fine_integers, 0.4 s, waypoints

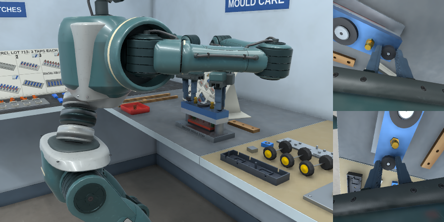R 407 -91 903, 0 0 -100, 86 52 0, 28. L 402 87 902, 0 1 -100, -23 97 1, 29. Base. Camera -300 -906 1178, 49 83 -27, 86 -52 -2
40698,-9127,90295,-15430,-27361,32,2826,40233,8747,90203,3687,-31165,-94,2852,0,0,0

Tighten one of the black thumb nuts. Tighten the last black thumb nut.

40581,-9061,90199,-18247,-25574,31,4326,40248,8743,90258,342,-31384,-133,4352,3,3,1
